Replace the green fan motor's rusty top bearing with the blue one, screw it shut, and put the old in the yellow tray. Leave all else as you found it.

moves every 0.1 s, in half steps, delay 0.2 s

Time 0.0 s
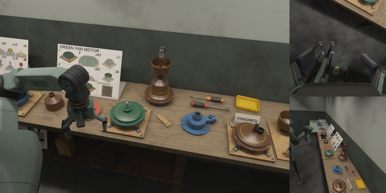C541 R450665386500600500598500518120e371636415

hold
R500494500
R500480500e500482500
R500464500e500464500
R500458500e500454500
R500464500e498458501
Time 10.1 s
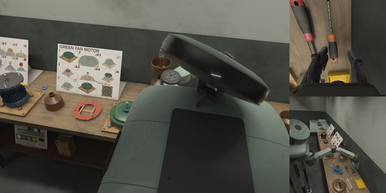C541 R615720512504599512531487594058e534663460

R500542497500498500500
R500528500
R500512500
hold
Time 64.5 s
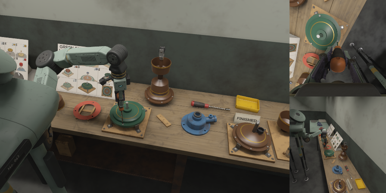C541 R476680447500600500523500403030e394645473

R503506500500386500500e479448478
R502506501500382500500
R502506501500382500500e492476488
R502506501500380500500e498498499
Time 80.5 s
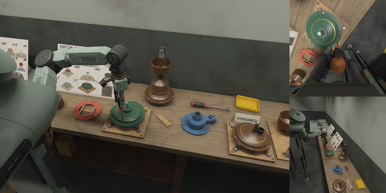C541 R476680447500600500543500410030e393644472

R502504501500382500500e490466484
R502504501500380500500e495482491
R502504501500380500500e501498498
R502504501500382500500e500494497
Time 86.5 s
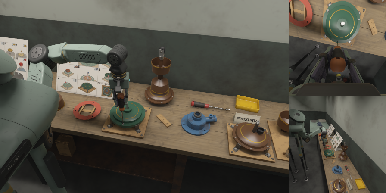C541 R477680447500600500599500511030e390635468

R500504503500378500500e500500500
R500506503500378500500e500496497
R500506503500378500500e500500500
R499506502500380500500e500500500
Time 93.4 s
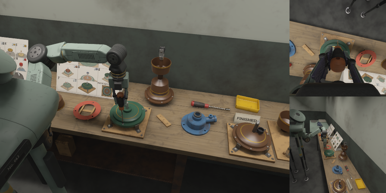C541 R476680447501600500400501490030e389634468

R498506499499388502500e498490496
R498506499500426500500e502504501
R500506500499470502500
hold
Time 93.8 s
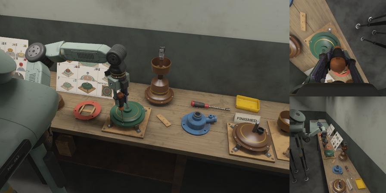C541 R476680447500600500437500423030e389632467

hold
R500490500
R500476500500500500500
R502460501500508500500
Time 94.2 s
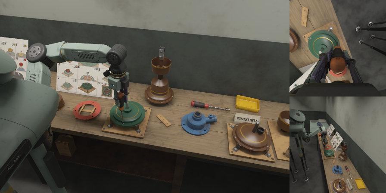C541 R476680447500600500441500419030e389633467

R503458503500522500500
R510472510500550500500
R516488515500580500500e531538522
R519498521500602500500e537554527
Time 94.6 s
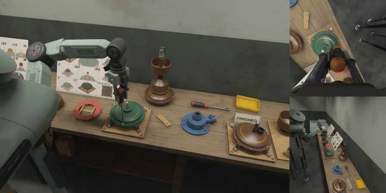C541 R476672448500600500433500426030e390631466

R521500522500610500500e535544520
R521502522500616500500e525522510
R521500522500616500500e517500501
R521500522501616498500e516500500
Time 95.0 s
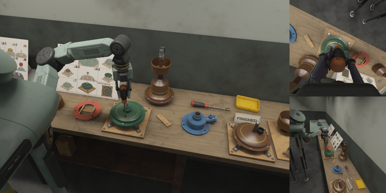C541 R480672452500600499401500489030e396640471

R521500522501618498500e512494497
R521500522501616498500e517504501
R521498522500614500500e514498498
R521500522500616500500e519506502
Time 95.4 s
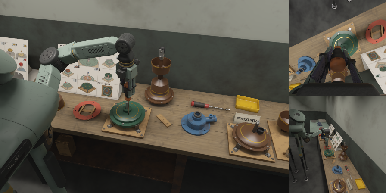C541 R485672456500600500425500566030e400640471

R518500522500614500500e514496498
R519500521501614498500e516502500
R521498522501616498500e514494496
R521500522500616500500e518502499
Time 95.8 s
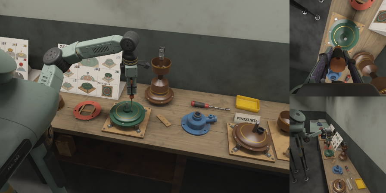C541 R489672461499600500498500600030e404640471

R520500523500616500500e517500498
R521500522500616500500e518502499
R521498522500616500500e523508500
R519500521500614500500e518498497
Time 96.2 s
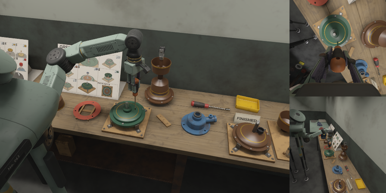C541 R493672466500600500572500569030e408641471

R521502522500614500500e518500497
R521498522501618498500e520502498
R521500522500614500500e517498495
R519500521500606500500e517498495
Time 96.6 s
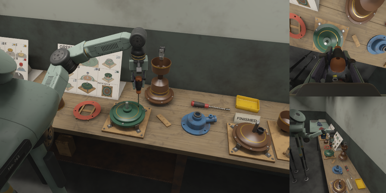C541 R497672470500600500600500494030e412641470

R516500518500596500500
R513502513501576498500
R510506510501554498500
R506508505500530500500
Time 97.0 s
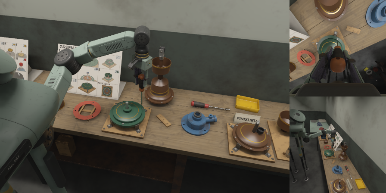C541 R501672474500600500571500429030e416642470

R502510501
hold
hold
hold
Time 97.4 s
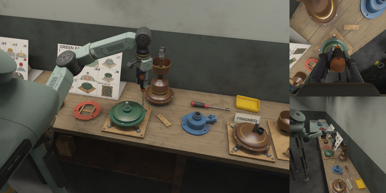C541 R502674475500600500556500417030e418644470

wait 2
R500514500
R500528500
R500532500500502500500e491510505
R501524498e489498501
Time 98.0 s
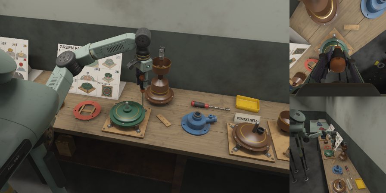C541 R502676475500600500556500417030e417644470

R498518499e490492500
R500514500500492500500e491492498
R500508500500452500500e494484495
R503506500500408500500
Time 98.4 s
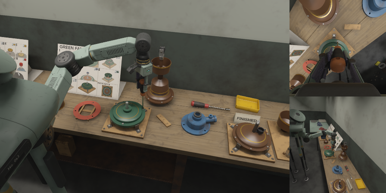C541 R502680475500600500556500417030e416645471

R502506501500384500500
R503506503500378500500e498490496
R502506501500378500500
R502506501500378500500
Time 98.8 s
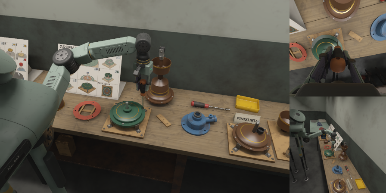C541 R502680475500600500594500467030e415641470

R502504501500378500500
R500504503500378500500
R500504503500376500500e498484493
R500504503500376500500e501496498
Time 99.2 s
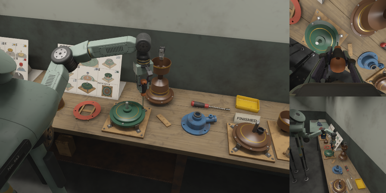C541 R503681475500600500587500550030e414637468

R500504503499378502500e500508503
R499506502499378502500
R499506502500378500500e499504502
R497506500500378500500e500504503
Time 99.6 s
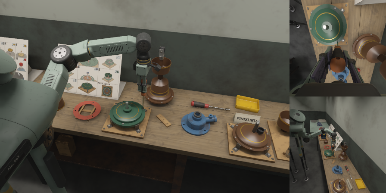C541 R503681476500600500517500599030e414635468

R497506503499376502500e500506503
R499504502499388502500e500506503
R497498500499446502500
R498492499500510500500
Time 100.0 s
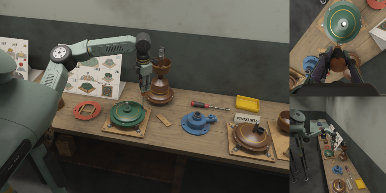C541 R502681476500600500437500578030e414635468

R500490500500566500500
R501494498499598502500
R503500500499612502500
R503500500500616500500e506514505
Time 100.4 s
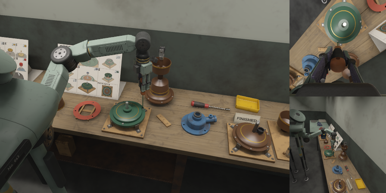C541 R502679476500600500449500586030e414637468

R501500498500616500500
R500500497500614500500
R501500498500614500500
R501500498500614500500
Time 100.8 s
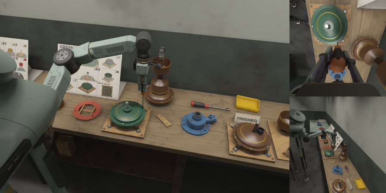C541 R503679476500600500529500596030e415640469

R500500497500614500500
R500500497500618500500e499506502
R498500499500616500500e497492497
R498498499500616500500
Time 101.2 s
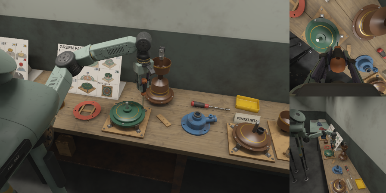C541 R503679475500600500590500544030e416645471

R498498499500614500500e500508503
R498502499500614500500e496496499
R497506500500612500500
R497510500500594500500
